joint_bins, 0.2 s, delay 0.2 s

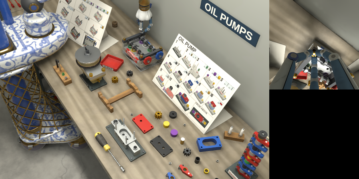R joints 12 56 -19 71 20 56 51, 595 -224 117, 0 1 -100, 9 -100 -1, 8, tips 0 -12 146, 10 7 147, -10 7 146. Torso joints 583. Base. Camera -246 -1434 1236, 36 56 -74, 84 -54 1

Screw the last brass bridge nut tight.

137 125 145 129 110 126 59 25 128 126 128 130 130 128 127 128 127 128 128 128 128
